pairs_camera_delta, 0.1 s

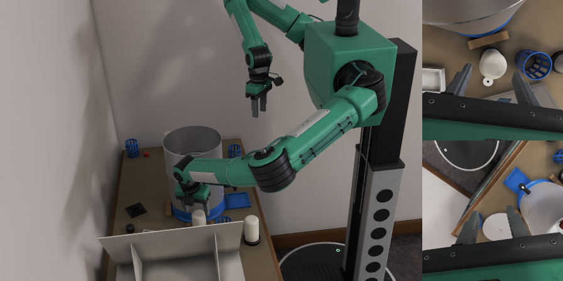R 178 -109 1665, 7 86 51, -59 44 -68, 45. L -50 246 1579, 13 74 66, 94 12 -32, 67. Base. Camera 1150, -6 -86 -51

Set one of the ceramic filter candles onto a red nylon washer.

R: position x=+0 y=+0 z=+0 | L: position x=+4 y=+20 z=+18 rotation rx=+0.0 ry=+0.1 rz=+0.0 | base forward=+0 left=+0 turn_left=+0.0
